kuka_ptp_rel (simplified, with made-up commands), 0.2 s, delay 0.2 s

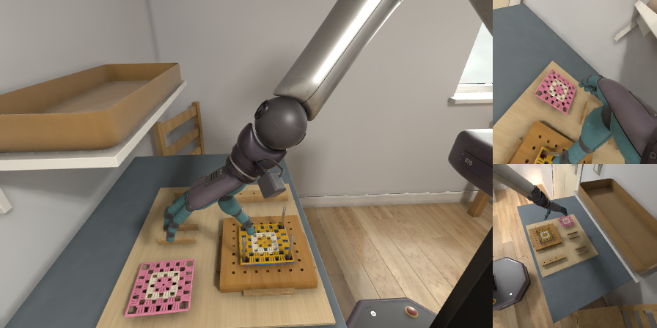R joints 15 50 23 96 77 -15 -91, 645 27 933, 3 -4 -100, 100 4 2, 96, tips 15 -25 116, 21 118 116, 4 119 117, -13 119 115, -28 115 94. Torso joints 764. Base. Camera 591 362 1263, -3 -87 -49, -100 4 -1

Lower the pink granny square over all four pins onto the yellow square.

PTP_REL {A1 -1.46, A2 6.27, A3 1.13, A4 -7.92, A5 2.56, A6 -1.69, A7 -4.94}
